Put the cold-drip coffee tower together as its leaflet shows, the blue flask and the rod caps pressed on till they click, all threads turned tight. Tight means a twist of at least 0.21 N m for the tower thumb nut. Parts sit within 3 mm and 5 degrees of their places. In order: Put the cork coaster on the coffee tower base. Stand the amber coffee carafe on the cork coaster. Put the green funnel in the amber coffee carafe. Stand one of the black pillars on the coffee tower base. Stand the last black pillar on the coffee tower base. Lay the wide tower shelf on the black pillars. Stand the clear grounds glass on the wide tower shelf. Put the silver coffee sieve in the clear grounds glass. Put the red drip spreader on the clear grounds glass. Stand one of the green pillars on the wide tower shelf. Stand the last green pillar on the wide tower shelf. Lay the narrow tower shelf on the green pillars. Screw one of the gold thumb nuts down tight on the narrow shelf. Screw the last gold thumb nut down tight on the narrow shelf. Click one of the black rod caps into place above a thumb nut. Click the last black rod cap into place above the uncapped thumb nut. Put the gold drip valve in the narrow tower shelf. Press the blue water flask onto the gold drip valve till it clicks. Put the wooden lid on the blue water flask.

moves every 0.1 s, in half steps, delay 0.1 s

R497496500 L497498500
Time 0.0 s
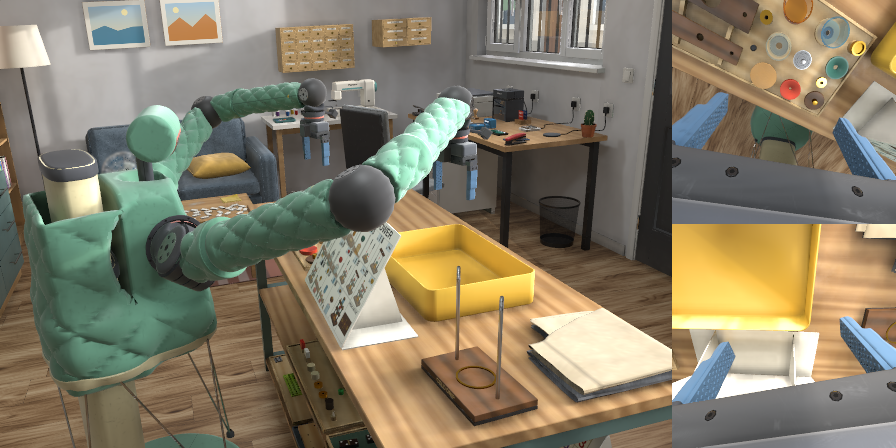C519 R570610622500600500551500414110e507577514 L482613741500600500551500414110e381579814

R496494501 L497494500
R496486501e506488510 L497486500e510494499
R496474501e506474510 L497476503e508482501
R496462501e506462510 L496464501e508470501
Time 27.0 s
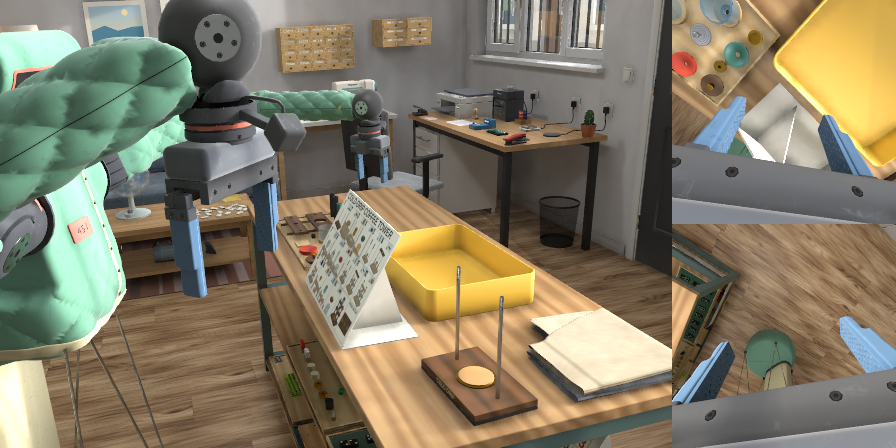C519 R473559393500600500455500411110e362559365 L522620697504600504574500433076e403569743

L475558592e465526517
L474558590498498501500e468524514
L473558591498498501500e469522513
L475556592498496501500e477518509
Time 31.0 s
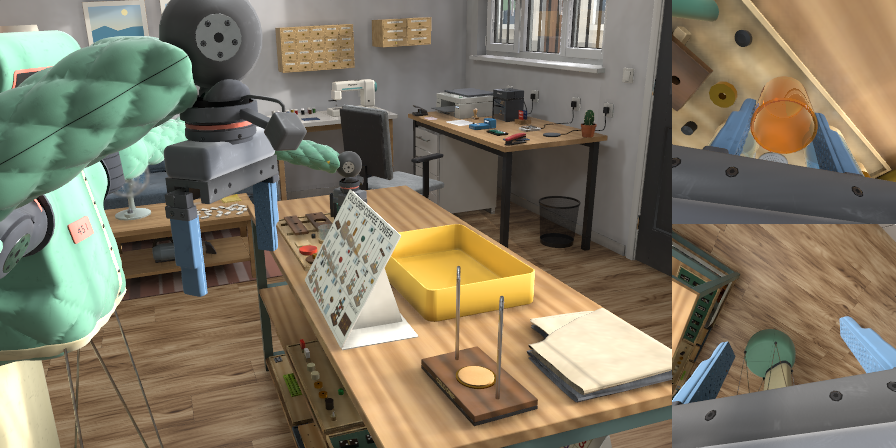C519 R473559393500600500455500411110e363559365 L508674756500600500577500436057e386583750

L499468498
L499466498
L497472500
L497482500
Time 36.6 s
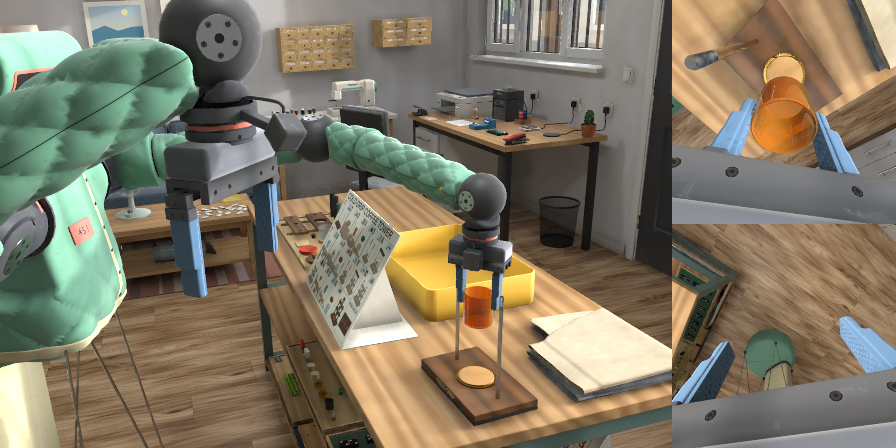C519 R473559392500600500455500411110e362559365 L565645527500600501583500444057e484573624

L498584501e503556469
L497570503
L497544503
L497530503
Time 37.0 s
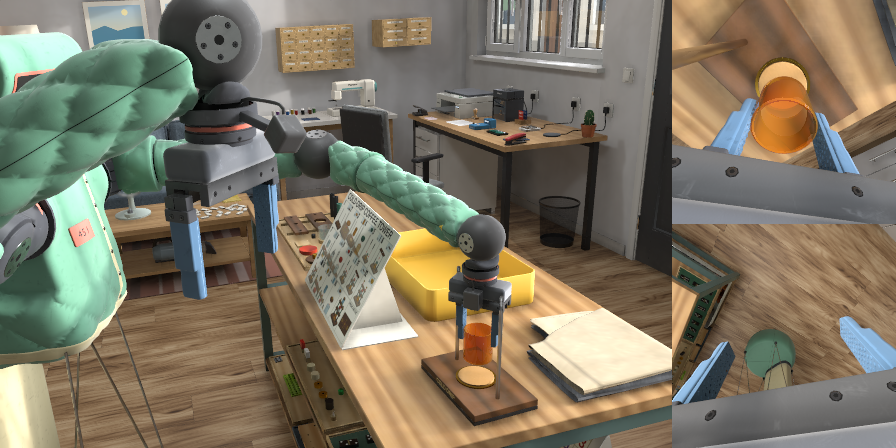C519 R473559392500600500455500411110e363559365 L565661526500600501583500444057e485581623

L497520503
L498514501
L498506501
hold
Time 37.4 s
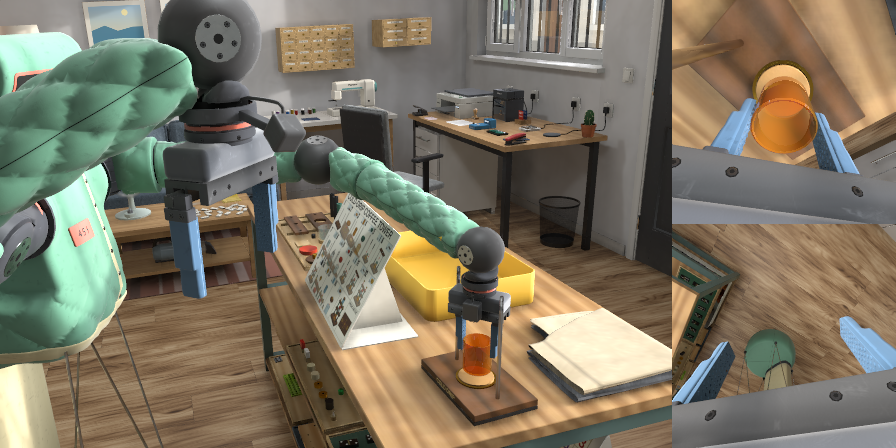C519 R473559392500600500455500411110e363560365 L565665526500600501583500444057e485583622

hold
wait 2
L497496505
hold
L497496505
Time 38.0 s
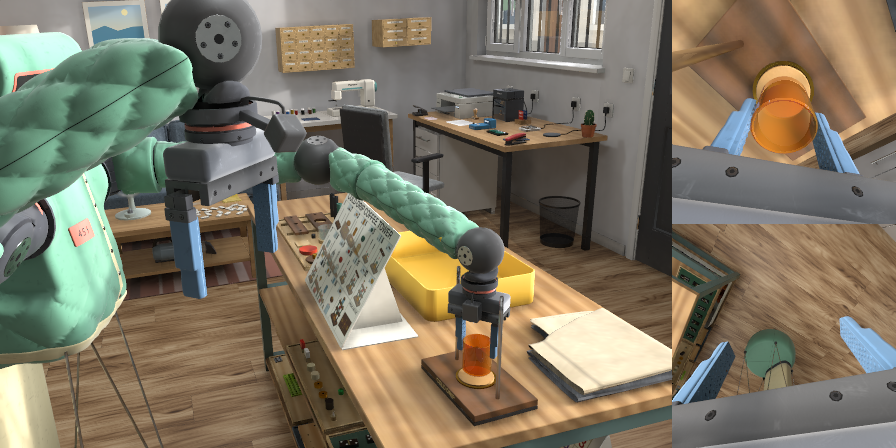C519 R473559392500600500455500411110e363559366 L565665527500600501583500444057e485583623

hold
hold
hold
L497502503
L497510503
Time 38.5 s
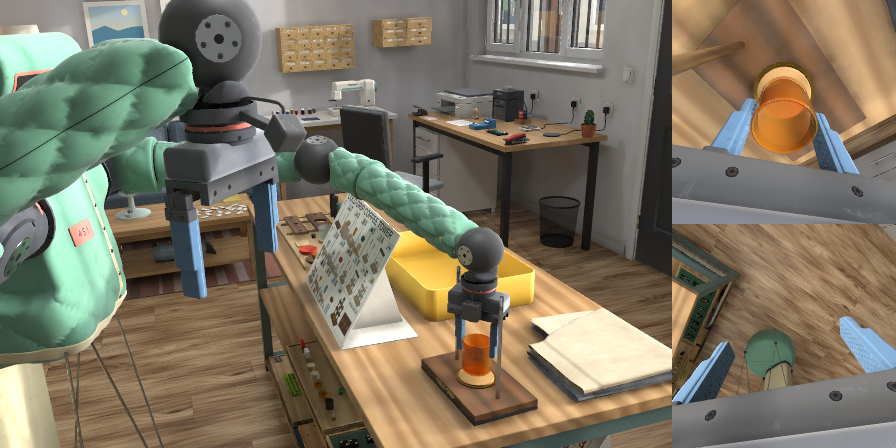C519 R473559392500600500455500411110e363559366 L565665527500600501583500444057e485583623

L497514503
L497510503
L498504504
hold
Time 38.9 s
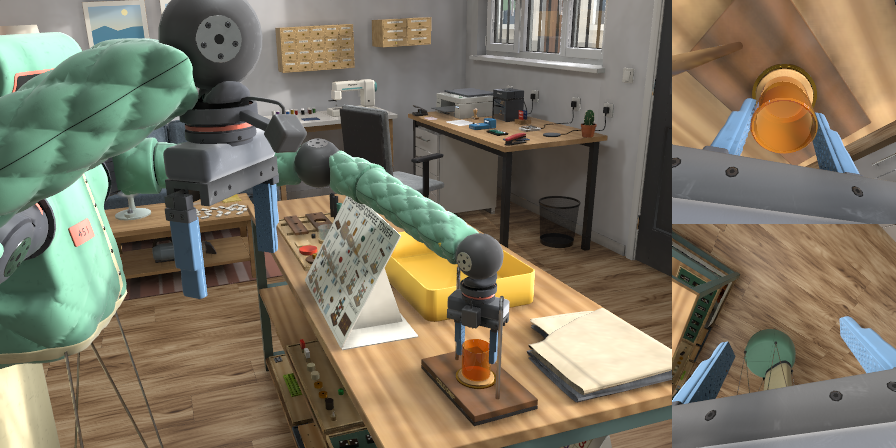C519 R473559392500600500455500411110e363559366 L565668527500600500583500444057e485585623

hold
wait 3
L498498501500500500511
hold
hold
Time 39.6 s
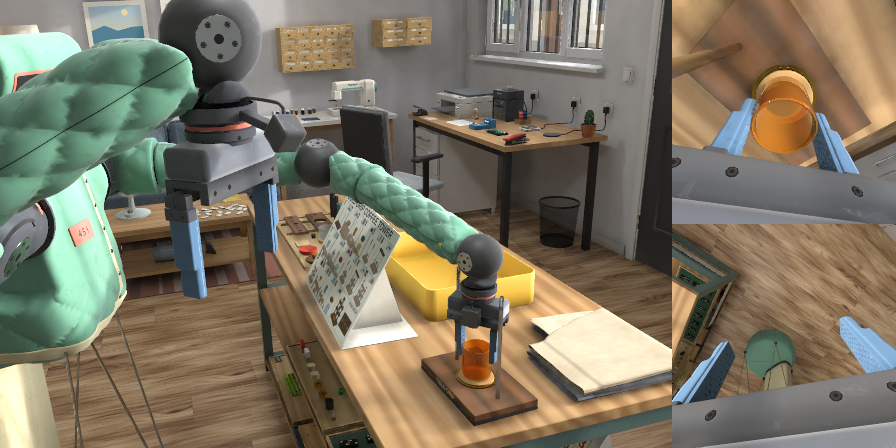C519 R473559392500600500455500411110e363559366 L565668527500600501583500444068e485585623

L497496503
hold
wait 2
L498470501
L498440501
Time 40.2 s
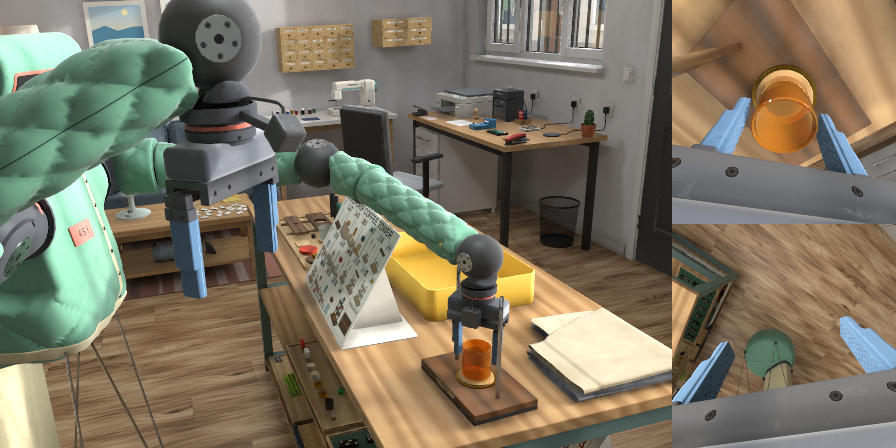C519 R473559392500600500455500411110e363559366 L565667527500600501583500444068e485584623

L497410503
L495396504
L497388505
L495386510
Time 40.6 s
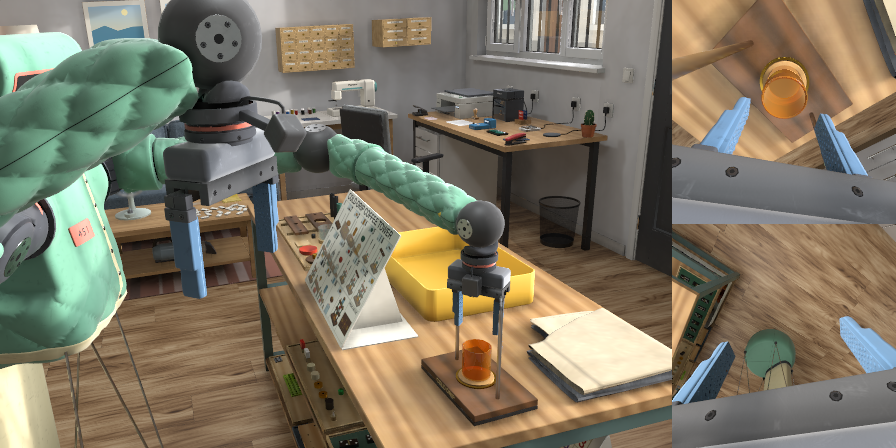C519 R473559392500600500455500411110e363560365 L565646528500600501583500444068e484573626

L493388519
L487396532e495452510
L482406550
L476416568500500500507
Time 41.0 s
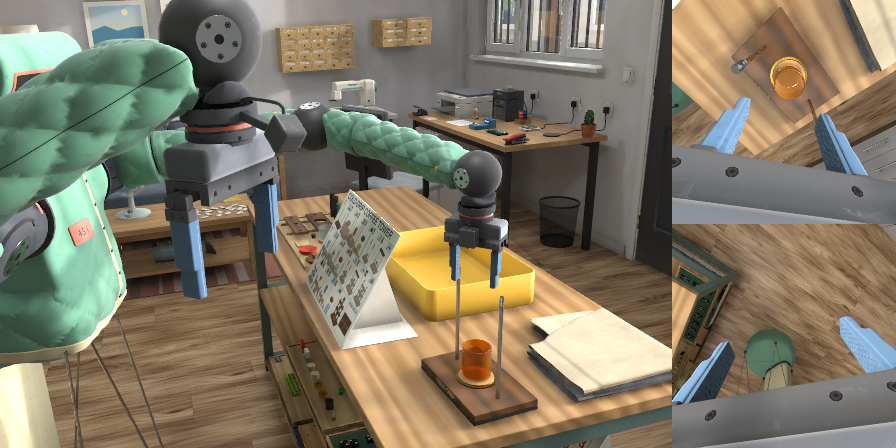C519 R473559392500600500455500411110e363559365 L563624534501600501583500444068e482560633

L470440588500502500500
L467458597500504500500
L466468605500506503500
L466472602500506503500
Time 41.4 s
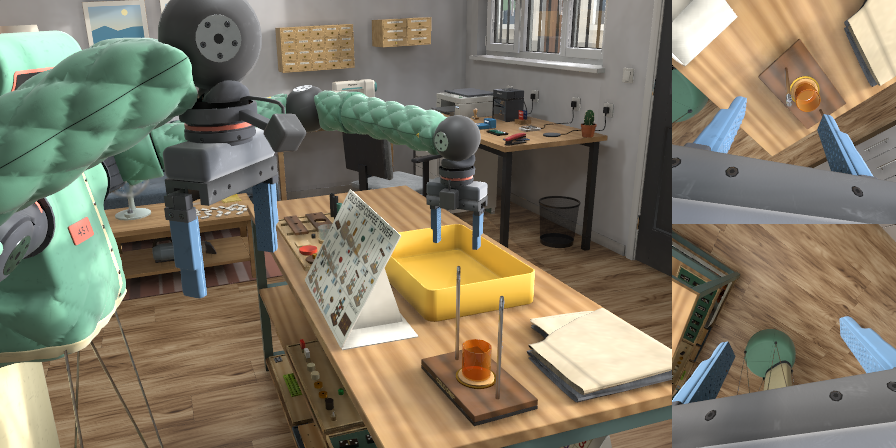C519 R473559393500600500455500411110e362559365 L556613554501600500581500442075e477555654

L465474604500506500500e474492580
L463476605500506500500e469492581
L463484605501506502500e468500577
L464492606501504502500e465508577
